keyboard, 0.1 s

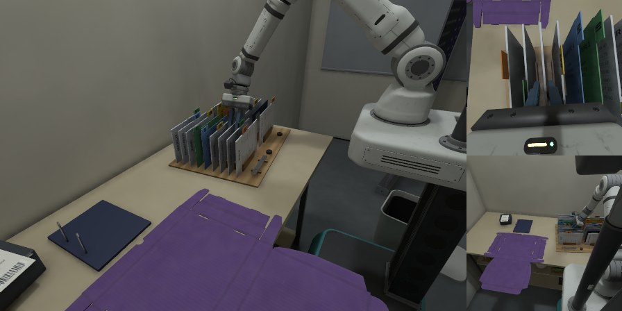R -10 389 871, -18 91 -38, -91 -1 41, 17. Base. Camera 535, -1 51 86, 100 3 0

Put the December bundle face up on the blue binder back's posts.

> f4
